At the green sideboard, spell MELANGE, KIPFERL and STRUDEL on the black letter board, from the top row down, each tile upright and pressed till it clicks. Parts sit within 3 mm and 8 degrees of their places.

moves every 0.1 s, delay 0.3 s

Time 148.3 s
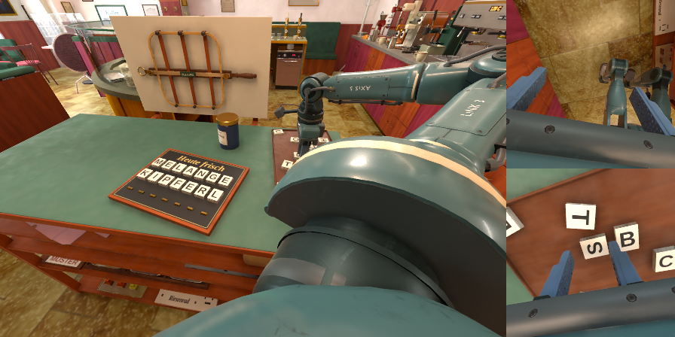C540 R541594374500600499511501599047e591522320 L393559198500600500558500582110e418512128 E445540

hold
R499508499500499500500
R500515498500498500500
R500512499
hold
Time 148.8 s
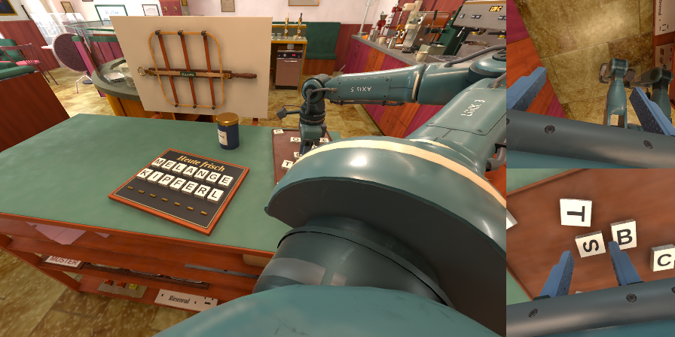C540 R542594374500600500510500599047e591522320 L393559198500600500558500582110e418512128 E445540

hold
hold
hold
R501501499
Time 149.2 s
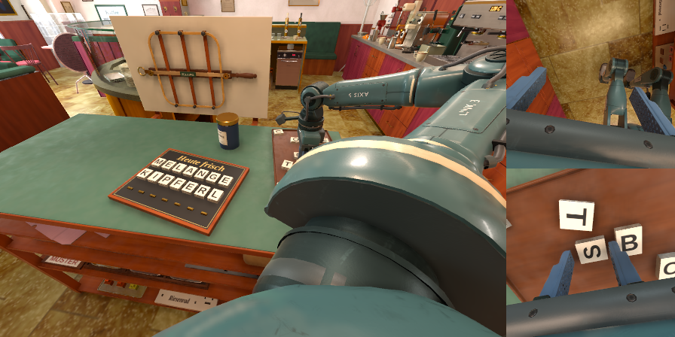C540 R542599374500600500509500600047e591522321 L393559198500600500558500582110e418512128 E445540

R501503499
R501504499
R500505500
R500505500
R500504500
hold
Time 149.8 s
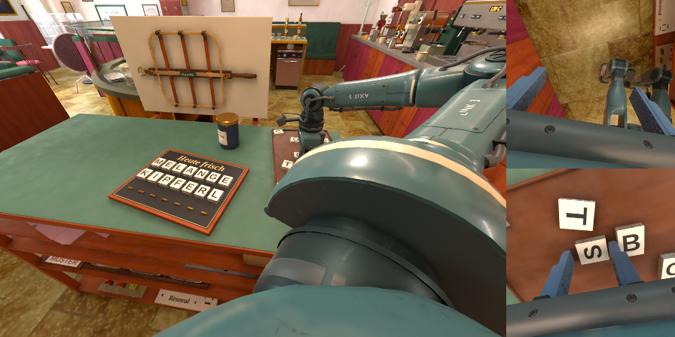C540 R542600373500600500509500600047e591522321 L393559198500600500558500582110e418512128 E445540

hold
hold
R500500500501500500480
hold
R500500500500500500500
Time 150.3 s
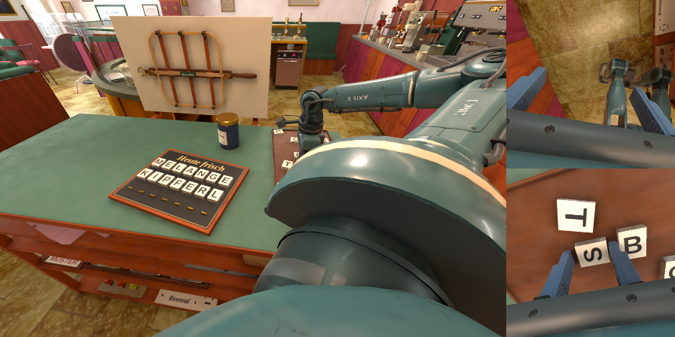C540 R542601373500600500509500600047e590522321 L393559198500600500558500582110e418512128 E445540

hold
R500495500
R500487500
R496483499500498500500
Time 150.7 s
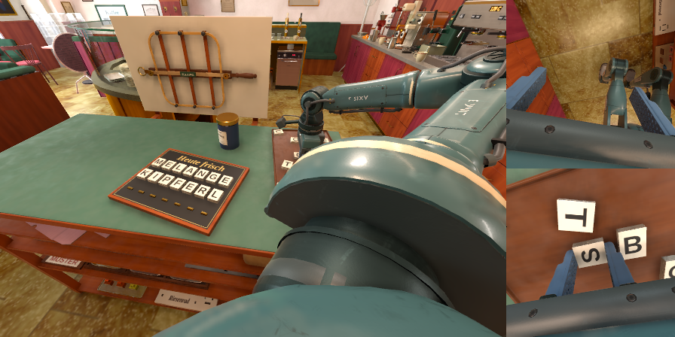C540 R542601373500600500509500600037e591522321 L393559198500600500558500582110e418512128 E445540

R490484498500494500500
R480487496500487500500
R469489493500480500500
R460492491500474500500e489516520
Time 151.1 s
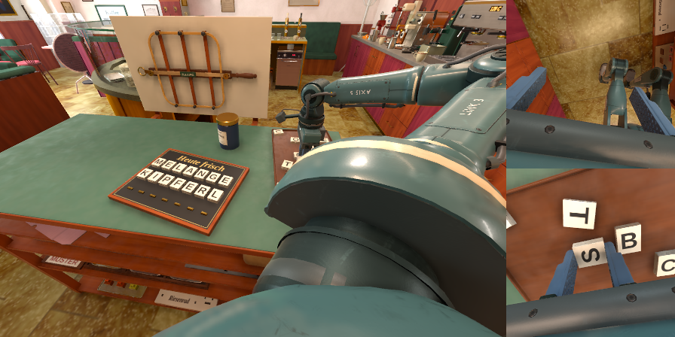C540 R541596373500600500506500600037e591521320 L393559198500600500558500582110e418512128 E445540

R452495490499470500500
R448497490500468500500
R448499489500467500500
R448500489500466501500
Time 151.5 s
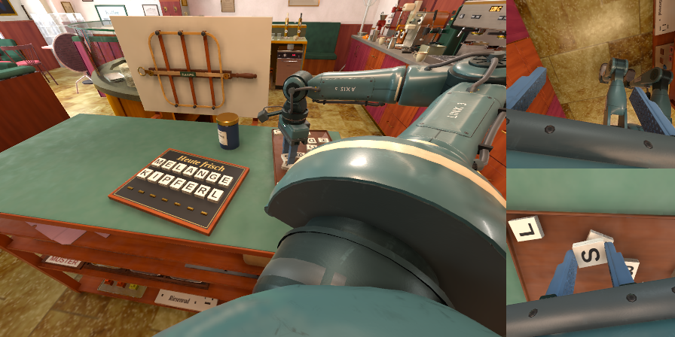C540 R526591370500600500474500596037e588525326 L393559198500600500558500582110e418512128 E445540

R448501489500467501500
R448500489500467500500
R448500489500467500500
R447500489500467500500
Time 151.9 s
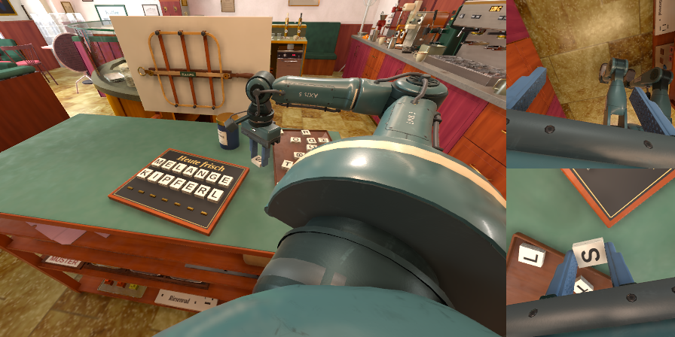C540 R503591365500600500430500571037e576536339 L393559198500600500558500582110e418512128 E445540

R447500489500467500500
R447500489500467501500e446516512
R448500489500467501500
R448500489500467501500
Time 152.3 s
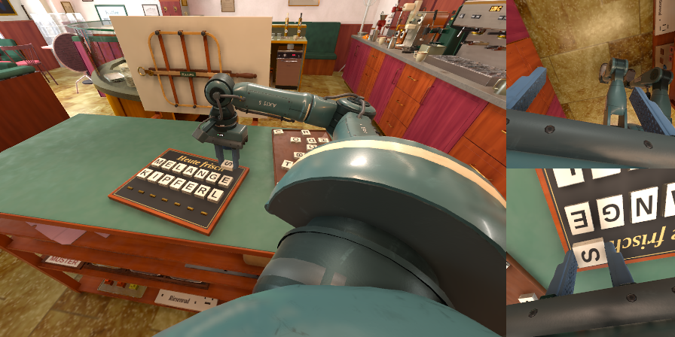C540 R480591361500600500404500529037e556549350 L393559198500600500558500582110e418512128 E445540

R447501488500466500500e447501501
R448501489501466500500e449496498
R448499489501467501500e449496494
R448500489500467501500e451495491
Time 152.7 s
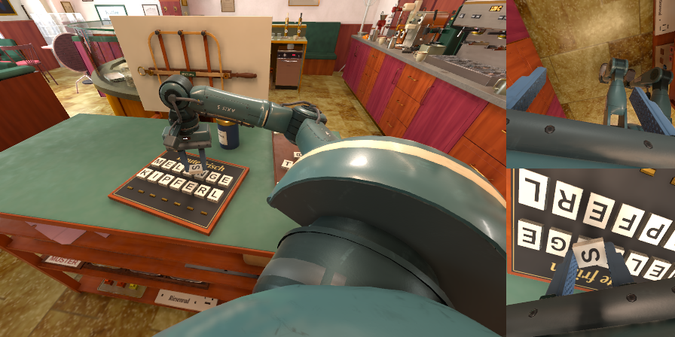C540 R456591356500600499402500479037e532555354 L393559198500600500558500582110e418511128 E445540

R447501489500467501500e450495487
R449502489500468501500
R453503490500470501500
R462504492500475501500
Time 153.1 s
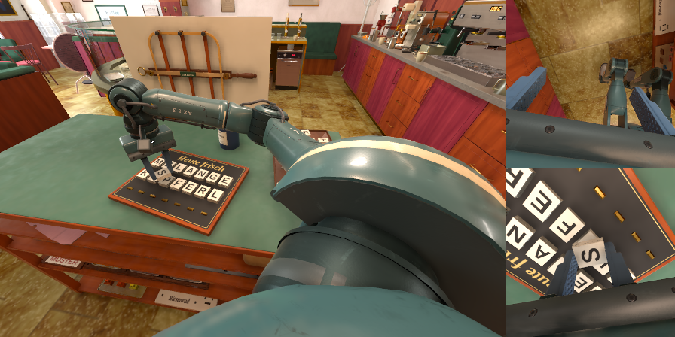C540 R433591351501600500425500434037e509553352 L393559198500600500558500582110e418511128 E445540

R473506495500483501500
R485506498500490501500
hold
R499501500
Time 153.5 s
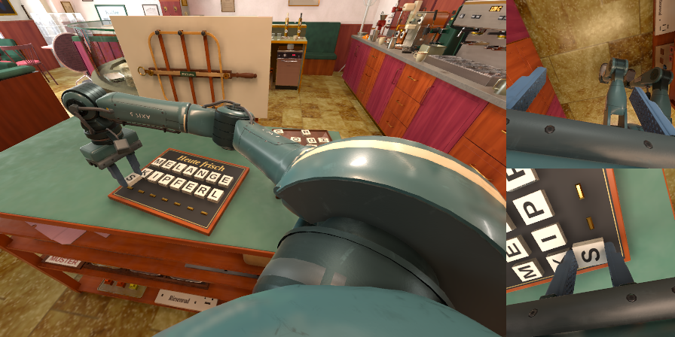C540 R415592347501600500458500409037e490551345 L393559198500600500558500582110e418511128 E445540

hold
hold
R501506499
R501511498
R501511499
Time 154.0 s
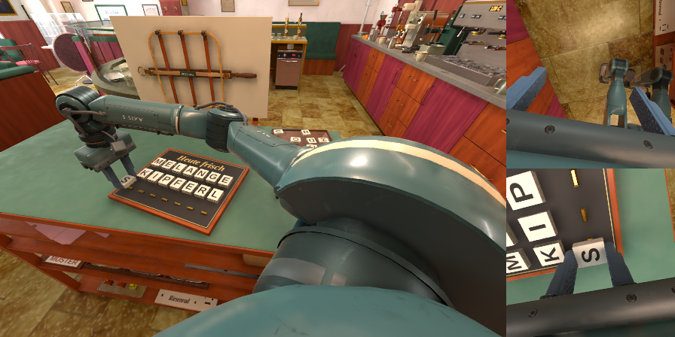C540 R412593347500600500463500407037e486551343 L393559198500600500558500582110e418511128 E445540

R500508500
R500510500
R500514500
R500516500
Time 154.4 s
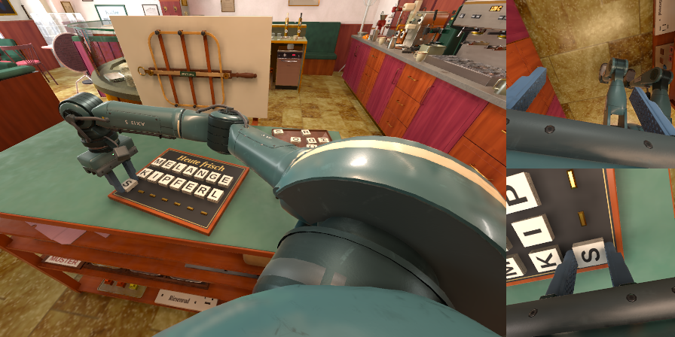C540 R412597346500600500463500407037e487552343 L393559198500600500558500582110e418511128 E445540

R500520500500500499500
R500521500
hold
hold
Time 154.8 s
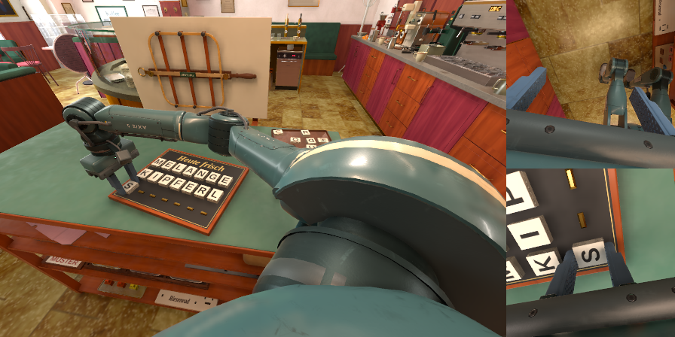C539 R412599347499600500463500407037e487554343 L393559198500600500558500582110e418512129 E445540

R500511500
R500503500499500499510
R500501500
R500500500500500500500
